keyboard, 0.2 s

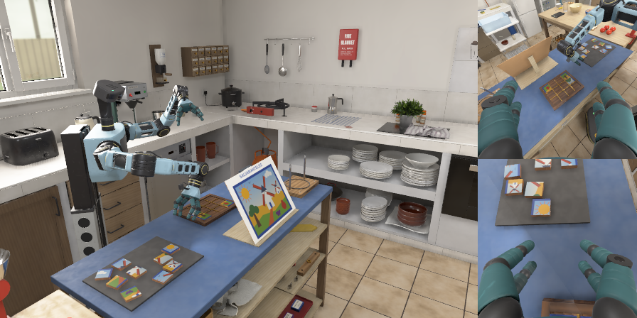R -262 753 1432, -30 82 -49, -82 5 57, 66, tips 19 -41 131, 19 41 131, -19 42 131, -19 -42 131. L -275 412 1886, 30 57 -76, -95 13 -27, 112, tips 19 66 131, 19 -66 131, -19 -66 131, -19 66 131. Base. Camera 848, -1 32 95, 100 2 0

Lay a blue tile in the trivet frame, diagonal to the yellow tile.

R> a6 f1 s45 i2 q1
